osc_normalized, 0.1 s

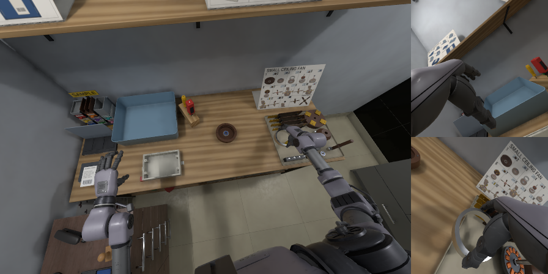R 402 -620 93, 0 -1 -100, 98 -20 0, 96, tips 16 -15 121, 27 111 121, 5 111 123, -16 106 122, -39 99 105. L 448 281 328, 70 -12 -71, -70 12 -71, 96, tips 15 12 123, 26 -105 124, 5 -106 125, -16 -106 122, -40 -102 103. Base. Head -18 66. Camera 216 -18 915, 39 -13 -91, -31 -95 0

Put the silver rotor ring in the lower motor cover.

[0.069, 0.127, 0.001, -0.001, -0.002, -0.030, -1.00, 0.000, 0.000, 0.000, 0.000, 0.000, 0.000, 0.000, 0.000, 0.000, 0.000, 0.000, 0.000, 0.000, 0.000, 0.000, 0.000, 0.000, 0.000, 0.000, 0.000, 0.000, -1.00, 0.000, 0.000, 0.000, 0.000, 0.000, 0.000, 0.000, 0.000, 0.000, 0.000, 0.000, 0.000, 0.000, 0.000, 0.000, 0.000, 0.000, 0.000, 0.000, 0.000]
